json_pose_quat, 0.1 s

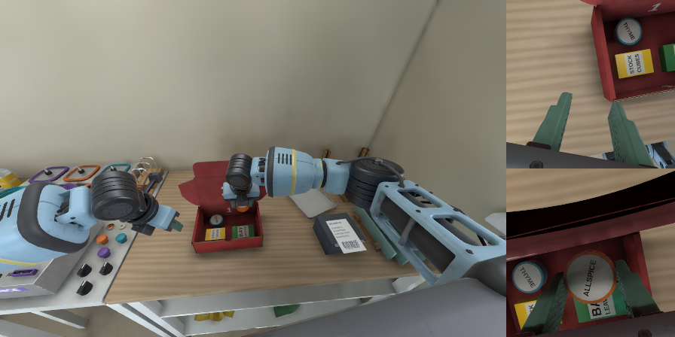R 519 -57 968, 27 -3 -96, -9 -100 0, 50. L 435 160 1020, 30 -16 -94, -47 -88 0, 40. Base. Camera 107 -16 1449, 78 -15 -61, -19 -98 0
{"right": {"position": [0.519, -0.057, 0.968], "rotation": [0.008, 0.989, -0.045, 0.138], "gripper": 0.050}, "left": {"position": [0.435, 0.160, 1.020], "rotation": [0.040, 0.956, -0.239, 0.167], "gripper": 0.040}, "base": [0.000, 0.000, 0.000]}

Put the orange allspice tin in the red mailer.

{"right": {"position": [0.518, -0.057, 0.932], "gripper": 0.047}}
